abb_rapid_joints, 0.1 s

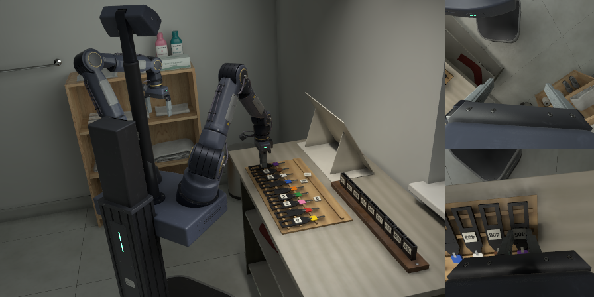R joints -22 48 -29 97 3 39 45, 495 -190 35, 0 0 -100, 71 70 0, 27. L joints -2 0 3 107 -21 75 10, 357 267 271, 0 0 -100, 0 100 0, 110. Torso joints 505. Base. Camera -1050 -1055 955, 74 52 -43, 54 -84 -8
T_ROB_R: MoveAbsJ [-21.8,48.4,-29.3,96.5,2.6,39.4,44.8], vmax, fine, tool0;
T_ROB_R: g_MoveTo 26.6;
T_ROB_L: MoveAbsJ [-1.5,-0.4,2.5,107.3,-20.6,75.5,9.7], vmax, fine, tool0;
T_ROB_L: g_MoveTo 110.0;
Set_torso [505.0];
Set_base [0.0,0.0,0.0];

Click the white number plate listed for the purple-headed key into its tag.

T_ROB_R: MoveAbsJ [-22.3,47.7,-29.5,96.7,2.5,39.9,45.0], vmax, fine, tool0;
T_ROB_R: g_MoveTo 0.0;
Set_base [-0.1,-0.1,0.0];
